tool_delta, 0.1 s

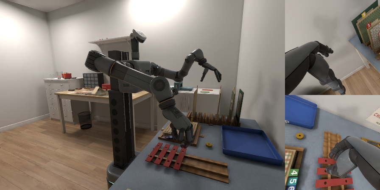R 136 283 525, -2 98 20, 60 17 -78, 26, tips 17 25 123, 25 68 125, 6 68 124, -13 41 66. L 503 116 1097, 0 100 0, -89 0 46, 96, tips 17 13 122, 29 -106 123, 6 -107 125, -18 -107 121. Base. Camera 348, -1 19 98, 100 3 0

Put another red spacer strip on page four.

R491510501494495483501t500500500i501500500m500500500r500500500 L500500500 B500500500
